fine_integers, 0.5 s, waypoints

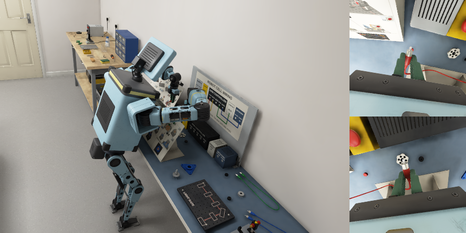R 453 -113 187, 0 0 -100, 0 -100 0, 13. L 454 154 188, 0 2 -100, 0 -100 -2, 13. Base. Camera -509 -1419 1156, 46 72 -52, 87 -47 12
45295,-11347,18653,31388,56,-22,1344,45415,15362,18766,-31209,-2,-6,1350,0,0,0

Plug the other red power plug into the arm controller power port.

46199,-8377,9348,31429,48,53,48,46104,15070,11225,-31208,122,-35,0,-6,3,0
